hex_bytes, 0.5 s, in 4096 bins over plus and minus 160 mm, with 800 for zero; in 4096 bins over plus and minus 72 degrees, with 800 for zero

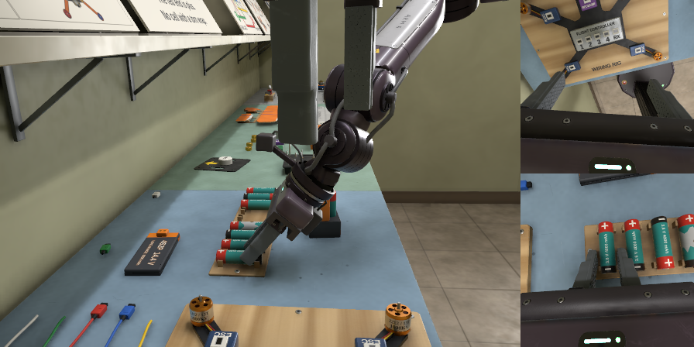R -25 305 614, -64 77 8, 13 0 99, 26. L 46 44 294, 0 100 0, 45 0 89, 110. Base. Camera 333, -1 29 96, 100 4 0

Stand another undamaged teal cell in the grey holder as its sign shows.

7EF8018147FF7FB7FFE40800800800800800800000800800800
